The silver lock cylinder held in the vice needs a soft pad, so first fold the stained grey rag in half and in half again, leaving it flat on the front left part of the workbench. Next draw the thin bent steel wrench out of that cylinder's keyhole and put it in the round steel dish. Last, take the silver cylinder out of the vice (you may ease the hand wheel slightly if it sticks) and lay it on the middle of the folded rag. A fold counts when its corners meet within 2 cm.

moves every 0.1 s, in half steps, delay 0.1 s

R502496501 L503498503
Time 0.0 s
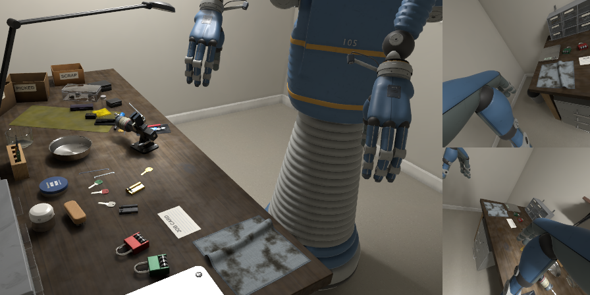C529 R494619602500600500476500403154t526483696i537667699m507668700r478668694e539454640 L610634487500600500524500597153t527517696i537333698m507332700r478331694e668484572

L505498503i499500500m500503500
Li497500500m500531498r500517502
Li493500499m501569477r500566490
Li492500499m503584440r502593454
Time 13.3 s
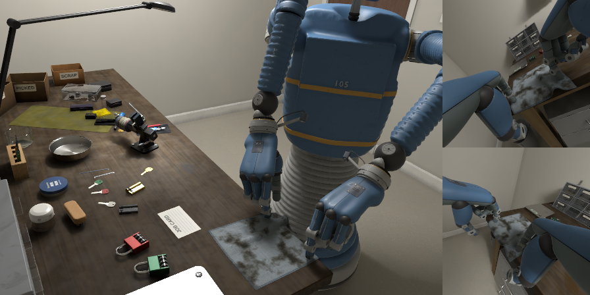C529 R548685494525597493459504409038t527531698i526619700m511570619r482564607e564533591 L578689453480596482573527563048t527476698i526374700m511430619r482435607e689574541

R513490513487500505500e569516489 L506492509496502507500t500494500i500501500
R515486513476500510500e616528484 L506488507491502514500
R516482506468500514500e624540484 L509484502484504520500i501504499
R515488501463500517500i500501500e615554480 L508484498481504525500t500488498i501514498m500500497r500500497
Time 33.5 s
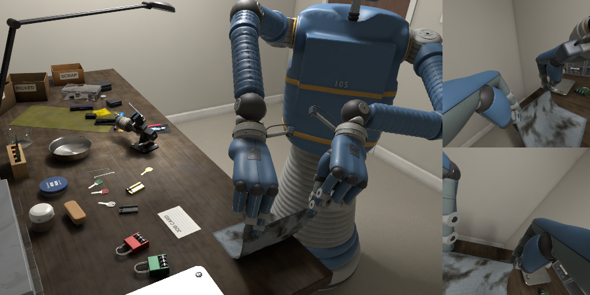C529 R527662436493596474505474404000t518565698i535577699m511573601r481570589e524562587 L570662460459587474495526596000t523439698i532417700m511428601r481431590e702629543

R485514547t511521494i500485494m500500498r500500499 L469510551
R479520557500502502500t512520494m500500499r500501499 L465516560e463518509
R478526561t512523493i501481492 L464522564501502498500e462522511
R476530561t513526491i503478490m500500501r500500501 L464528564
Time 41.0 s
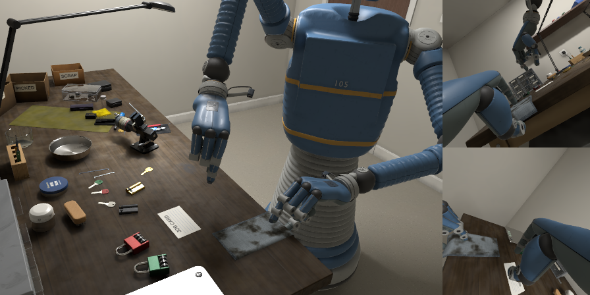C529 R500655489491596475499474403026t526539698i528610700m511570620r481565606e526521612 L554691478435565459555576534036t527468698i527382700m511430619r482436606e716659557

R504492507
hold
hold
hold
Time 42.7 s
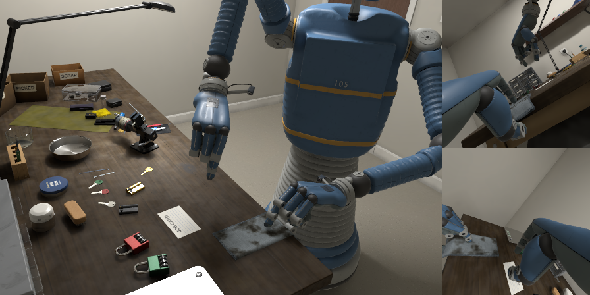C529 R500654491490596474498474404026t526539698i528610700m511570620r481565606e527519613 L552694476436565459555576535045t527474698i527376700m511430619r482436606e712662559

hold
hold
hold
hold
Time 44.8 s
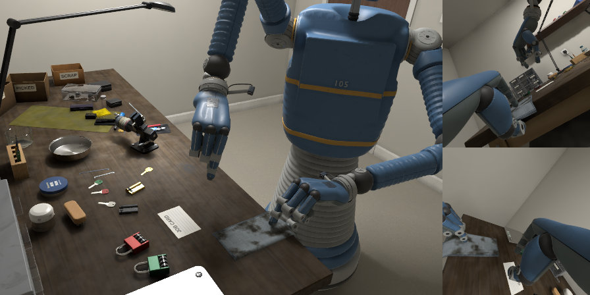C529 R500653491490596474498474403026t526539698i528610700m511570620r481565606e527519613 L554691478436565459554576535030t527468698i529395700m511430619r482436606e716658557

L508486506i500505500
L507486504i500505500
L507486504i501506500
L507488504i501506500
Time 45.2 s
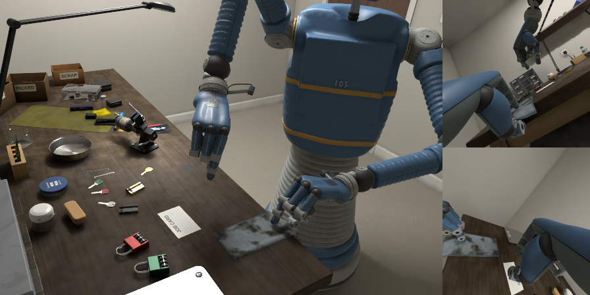C529 R500653491490596474498474404026t526539698i528610700m511570620r481565606e527519613 L554690478436565459554576535027t527468698i529400700m511430619r482436606e717657556

L507488504i501506500
L508488506i500505500
L506488507i500505500
L507488504i500505500
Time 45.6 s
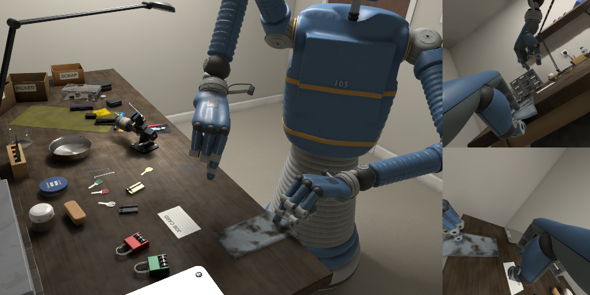C529 R500653491490596474498474404026t526539698i528610700m511570620r481565606e527519613 L555688479436565459555576535023t527468698i530408700m511430619r482436606e718656555

L507486504i501506500
L507486504i501506500
L507486504i501506500
Li501506499
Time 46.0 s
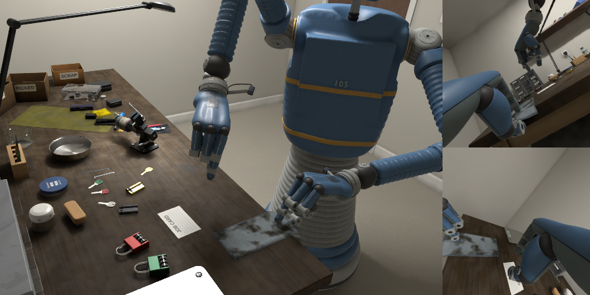C529 R500653491490596474498474404026t526539698i528610700m511570620r481565606e527519613 L556687479436565459554576535020t527468698i530414701m511430619r482436606e719655555

Lt500490499
Lt501480497i502513495m500500496r500499497
Lt500490500i500501500m500500501r500500501
Lt499495501m500500501
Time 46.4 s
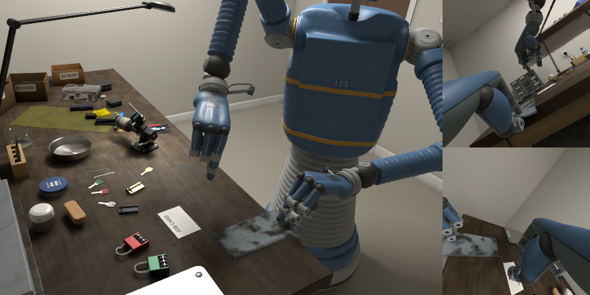C529 R500653491490596474498474404026t526539698i528610700m511570620r481565606e527519613 L556687479436565459555576535000t527453697i532425698m511430618r482435605e720654554

Lt499498501
Lt500494500
Lt500492500
Lt500492500
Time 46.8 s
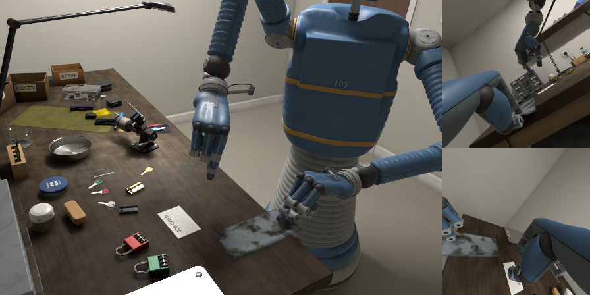C529 R500653491490596474498474404026t526539698i528610700m511570620r481565606e527519613 L556687479436565459555576535000t527449698i531421699m511430619r482436607e720654554

Lt500493500
Lt500493500
Lt500492499
Lt501490497i501507497m500500499r500500499
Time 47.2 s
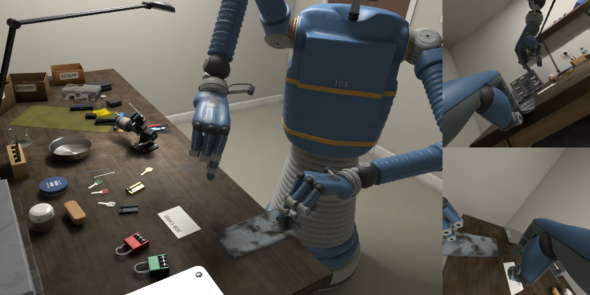C529 R500653491490596474498474404026t526539698i528610700m511570620r481565606e527519613 L556687479436565459555576535000t526444699i531418700m511430619r482436607e720654554

Lt502478493i503520492m500500495r500500496
L500486502502498501500t503467488i505530487m500501495r500500495
L500472502511492502500t504464487i506531486m500501495r500500495
L499450502518484500500m500500495r500500495e490424457
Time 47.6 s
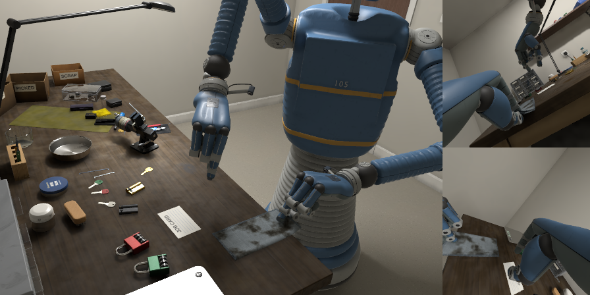C529 R500654491490596474498474404026t526539698i528610700m511570620r481565606e527519613 L556686479436565459554576536000t527444699i532420699m511431614r482436602e720653554

L500430500529476499500t503465487m500500495r500500495
L499416502536472495500m500500495r500499495
L500408500538472489500m500500495r500499496
L498402500537474483500m500500495r500499496e458322438
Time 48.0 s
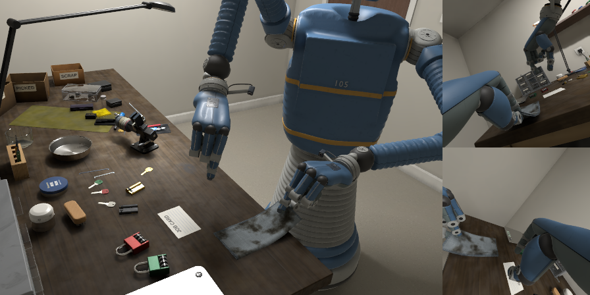C529 R500653491490596474498474403026t526539698i528610700m511570620r481565606e527519613 L556675479441571462547569555000t527444698i531420699m511430607r482435595e719635545

L498398499536478477500m500500495r500499496e446312447
L498404499531484474500m500499497r500499497e447320461
L498414500525488475500m500498498r500498498e446342474
L500434502518494481500m500498498r500498498e459380485
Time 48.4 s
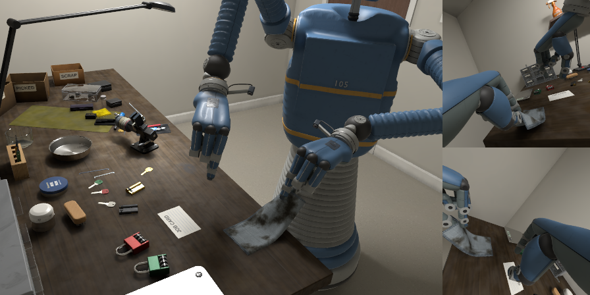C529 R500653490490596474498474404026t526539698i528610700m511570620r481565606e527519613 L556663479451581469547555569000t526444698i531420699m511430603r482434592e714616539

L501458504r500498499e468432493
L504478501504498493500
L502490501
hold
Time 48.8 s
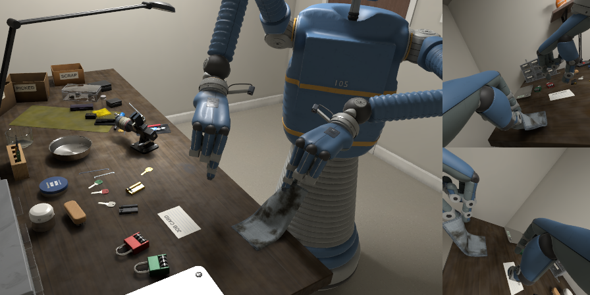C529 R500653490491596474498474404026t526539698i528610700m511570620r481565606e527519612 L556657479458586473549547574000t526444698i531420699m511428601r482431590e710600538

hold
hold
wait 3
L502498501
hold
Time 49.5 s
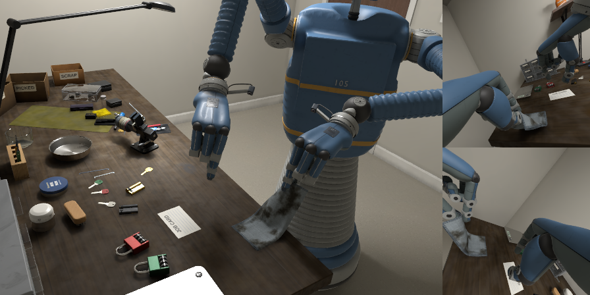C529 R500653491490596474498474404026t526539698i528610700m511570620r481565606e527519612 L556657479458587473549547574000t526444698i531420699m511428601r482431590e710600538

hold
L496508499501502496500
L488522493502506489500
L476538487502510483500
L468546479503512479500e422472502
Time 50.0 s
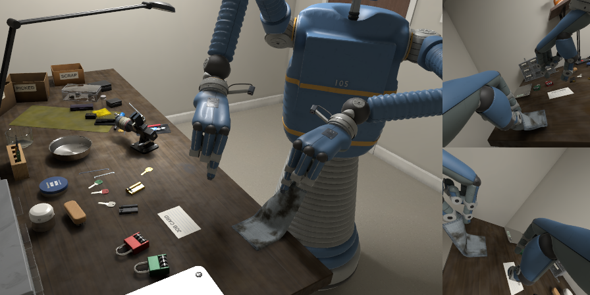C529 R500653491490596474498474404026t526539698i528610700m511570620r481565606e527519612 L554661478461588474553544573000t526444698i531420699m511428601r482431590e706598538

L461544475505510478500e409474506
Re488516493 L455536468505506480500e396478511
L451528467506502482500e389482517
R505496503 L448520463505500486500e388490521
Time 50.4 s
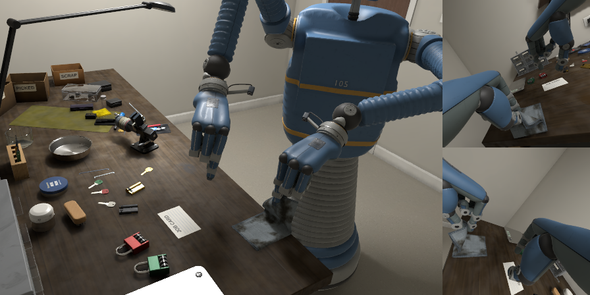C529 R500653490490596474498474404026t526539698i528610700m511570620r481565606e528519613 L548668474471593480561535571000t526444698i531420699m511428601r482431590e693593539

L450518465505500488500e388504523
L453520466504500491500
L458520471503498495500
L463524474501498496500
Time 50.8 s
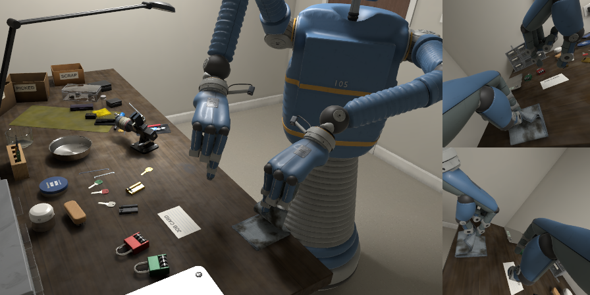C529 R500653491490596474498474404026t526539698i528610700m511570620r481565606e528519613 L540672469477596484564528572000t526444698i531420699m511428601r482431590e678592542

L468528477501498498500
L471530480501498498500
L471532482501498498500
L473532484
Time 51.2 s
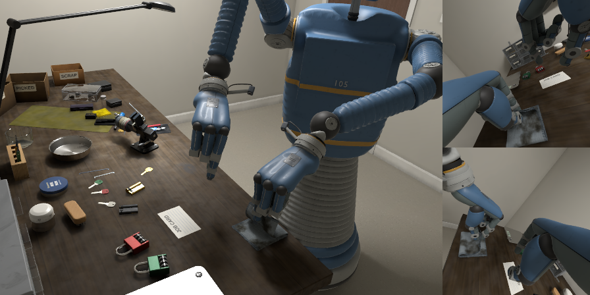C529 R500653491490596474498474404026t526539698i528610700m511570620r481565606e528519613 L535677465479597486564525573000t526444698i531420699m511428601r482431590e670595545

L478528487500500498500
L486522491
L493512496
L498504500498498500500
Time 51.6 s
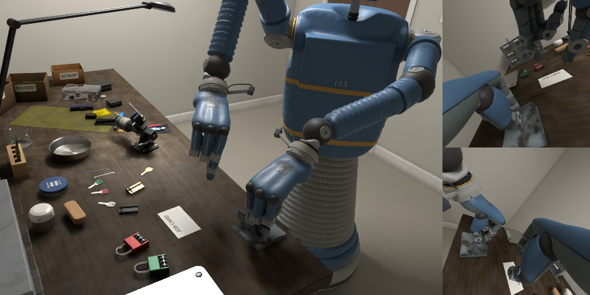C529 R500654491490596474498474404026t526539698i528610700m511570620r481565606e528519613 L531682463481597487565523573000t526444698i531420699m511428601r482431590e660601549

hold
hold
hold
L506496507
